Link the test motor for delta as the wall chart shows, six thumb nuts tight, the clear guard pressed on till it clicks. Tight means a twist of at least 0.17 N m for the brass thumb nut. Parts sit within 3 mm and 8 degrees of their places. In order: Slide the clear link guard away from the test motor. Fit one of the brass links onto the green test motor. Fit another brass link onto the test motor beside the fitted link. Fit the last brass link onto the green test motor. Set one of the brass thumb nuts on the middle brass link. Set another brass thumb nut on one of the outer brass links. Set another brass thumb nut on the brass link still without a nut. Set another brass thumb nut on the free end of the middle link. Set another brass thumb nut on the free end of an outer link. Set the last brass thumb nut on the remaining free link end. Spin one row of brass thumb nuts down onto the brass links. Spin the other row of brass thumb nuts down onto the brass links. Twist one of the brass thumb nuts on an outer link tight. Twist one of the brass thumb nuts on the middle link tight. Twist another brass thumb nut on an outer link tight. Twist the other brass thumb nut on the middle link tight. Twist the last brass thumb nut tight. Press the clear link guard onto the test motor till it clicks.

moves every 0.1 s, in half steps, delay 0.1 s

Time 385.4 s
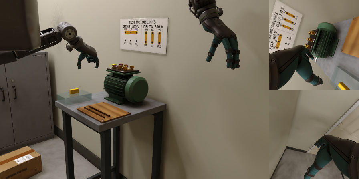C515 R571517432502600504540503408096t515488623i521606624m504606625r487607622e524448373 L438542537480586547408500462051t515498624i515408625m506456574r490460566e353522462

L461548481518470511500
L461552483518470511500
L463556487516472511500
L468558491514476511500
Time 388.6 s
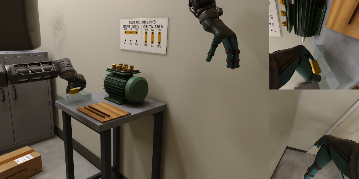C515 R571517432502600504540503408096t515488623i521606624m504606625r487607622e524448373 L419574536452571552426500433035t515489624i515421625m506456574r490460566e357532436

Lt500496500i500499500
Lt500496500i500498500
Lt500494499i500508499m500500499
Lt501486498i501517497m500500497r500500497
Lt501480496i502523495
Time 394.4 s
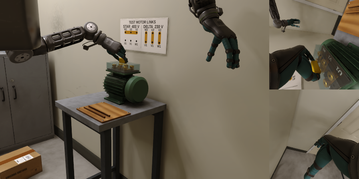C515 R571517432502600504540503408096t515488623i521606624m504606625r487607622e524448373 L483533546553570548432502573029t514484624i515425625m506455563r490458556e374516490

L500528500t506458486i506540484
L500532500t507457485i507542483r500499499
L500538498t505458485m500500499
L502540500
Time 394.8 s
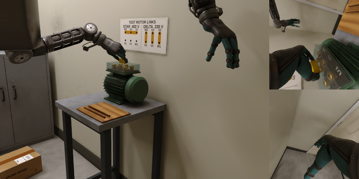C515 R571517432502600504540503408096t515488623i521606624m504606625r487607622e524448373 L483534546554569548432502573028t512482624i514424625m506455563r490457556e374516489

L502540498
L504536498
L506526498
L504516498
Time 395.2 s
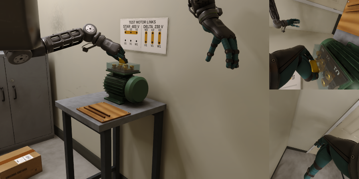C515 R571517432502600504540503409096t515488623i521606624m504606625r487607622e524448373 L483534546554569548432503573027t510480623i513422625m506455562r490457556e374517489

L506508498
L506502498
L504500498
L504500498
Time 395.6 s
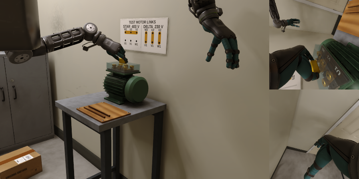C515 R571517432502600504540503408096t515488623i521606624m504606625r487607622e524448373 L483534546553570548432502573027t512481624i514423625m506455562r490457556e374516490

L504500498
hold
L504500500
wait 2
Lt502478495i504524495
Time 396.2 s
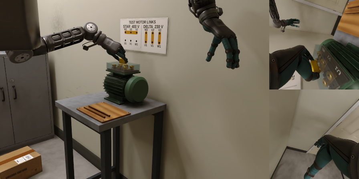C515 R571517432502600504540503408096t515488623i521606624m504606625r487607622e524448373 L483534546553570547432502573027t513481624i514423625m506455562r490457556e374516490

Lt499500500i500501500
Lt500502500i500498500
Lt500503500i499495500
L502500500t501511500i500489500m500501503r500501502
Lt502523499i501478500m500501507r500501505
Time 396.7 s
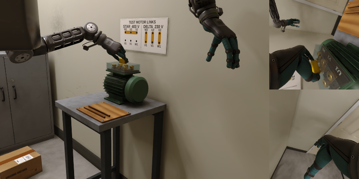C515 R571517432502600504540503408096t515488623i521606624m504606625r487607622e524448373 L483533546553570547432502573033t513486624i513420625m506455563r490457556e375516490

Lt501523499m500502507r500501506
Lt501513500i501489500m500501507r500501505
Lm500500505r500501505
Lt500498501m500499504r500502504
